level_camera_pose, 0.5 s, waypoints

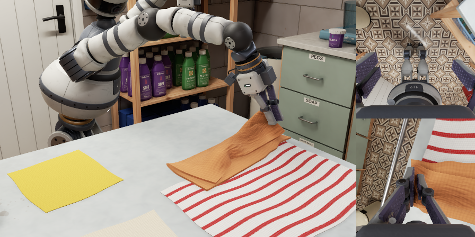R 238 390 962, 43 90 3, -55 28 -79, 4. L 26 255 1390, 0 100 0, -16 0 -99, 120. Camera 451, 0 38 93, 100 1 0
R560598490543590503445528421004 L507564598500600500484500401120

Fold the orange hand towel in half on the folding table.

R560599490552584519450547428004
